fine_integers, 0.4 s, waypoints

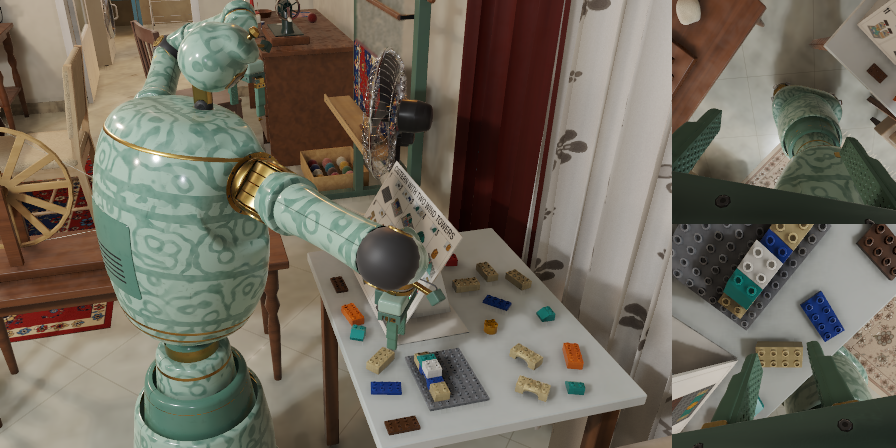R 285 -394 101, -1 0 -100, -90 -44 1, 42. L 351 220 429, 0 1 -100, 1 -100 -1, 110. Base. Camera -457 -1094 932, 56 67 -49, 76 -65 -1
28520,-39424,10065,26601,-16552,-104,4245,35095,21978,42922,-31335,-81,-46,11000,0,0,0

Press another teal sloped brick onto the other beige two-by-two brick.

28816,-36382,9083,30374,-7937,-130,4545,35120,22003,42901,-31336,-77,-45,11000,0,13,0
